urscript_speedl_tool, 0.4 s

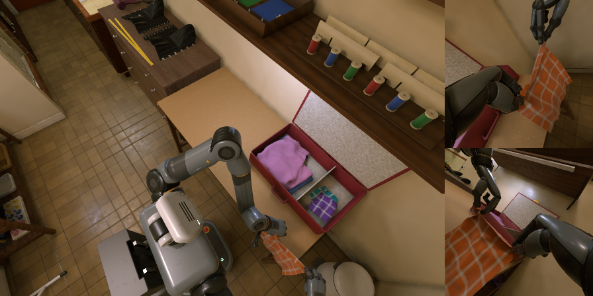R 363 1043 -32, 16 79 59, 19 -61 77, 0, tips 17 41 124, 24 51 125, 6 47 124, -14 43 56. L 247 1060 121, 8 100 -3, -99 8 7, 0, tips 18 -44 121, 24 -58 126, 6 -51 123, -14 -43 56. Base. Camera 1218, 0 88 47, 100 0 0

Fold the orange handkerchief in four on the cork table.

speedl(in_tool([-0.042, 0.038, 0.039, 0.12, 0.02, -0.01]), a=5) # right
rq_move(255) # right
set_thumb([0.000, 0.000, 0.000]) # right
set_index([0.000, 0.000, 0.000]) # right
set_middle([0.000, 0.000, 0.000]) # right
set_ring([0.000, 0.000, 0.000]) # right
speedl(in_tool([-0.043, -0.049, 0.010, -0.04, 0.01, 0.02]), a=5) # left
rq_move(255) # left
set_thumb([0.000, 0.000, 0.000]) # left
set_index([0.000, 0.000, 0.000]) # left
set_middle([0.000, 0.000, 0.000]) # left
set_ring([0.000, 0.000, 0.000]) # left
set_base([0.000, 0.000, 0.000])
